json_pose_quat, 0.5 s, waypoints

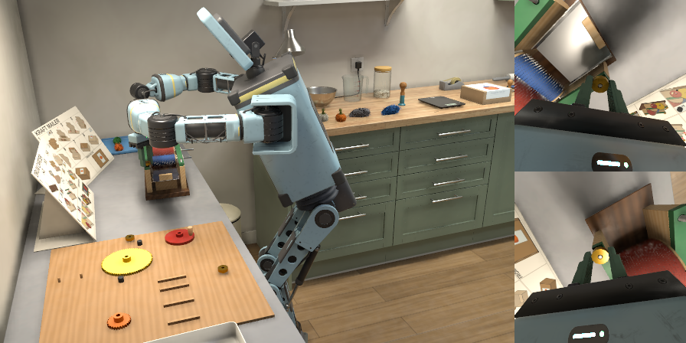R 610 -287 967, 0 0 -100, -100 -2 0, 29. L 531 23 966, 0 0 -100, 55 83 0, 27. Base. Camera 20 1848 1620, 4 -93 -36, -100 -3 -4
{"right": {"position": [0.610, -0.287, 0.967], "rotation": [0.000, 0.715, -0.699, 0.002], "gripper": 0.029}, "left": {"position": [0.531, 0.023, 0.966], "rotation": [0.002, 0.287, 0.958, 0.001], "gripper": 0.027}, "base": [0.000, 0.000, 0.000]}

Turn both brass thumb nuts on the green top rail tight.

{"right": {"rotation": [0.000, 0.714, -0.700, 0.002], "gripper": 0.018}, "left": {"rotation": [0.003, 0.431, 0.902, 0.000], "gripper": 0.018}}
